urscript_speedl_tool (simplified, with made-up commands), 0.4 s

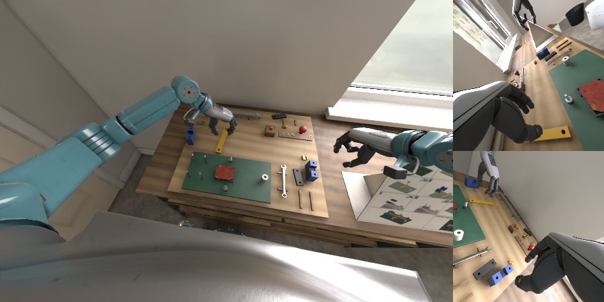R 344 388 227, 0 100 0, -18 0 98, 19, tips 15 23 124, 15 71 126, 7 43 74. L -15 469 387, 0 100 -1, -98 0 -17, 35, tips 15 -22 124, 24 -72 125, 6 -72 125. Base. Camera 588, 0 85 53, 100 0 0

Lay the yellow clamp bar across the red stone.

right: speedl(in_tool([0.000, 0.000, 0.000, 0.00, 0.00, 0.00]), a=5)
right: rq_move(204)
right: set_thumb([0.000, 0.000, 0.000])
right: set_index([0.000, 0.000, 0.000])
right: set_middle([0.000, 0.000, 0.000])
left: speedl(in_tool([-0.073, -0.007, 0.012, 0.02, 0.00, 0.68]), a=5)
left: rq_move(162)
left: set_thumb([0.000, 0.000, 0.000])
left: set_index([0.000, 0.000, 0.000])
left: set_middle([0.000, 0.000, 0.000])
set_base([0.000, 0.000, 0.000])
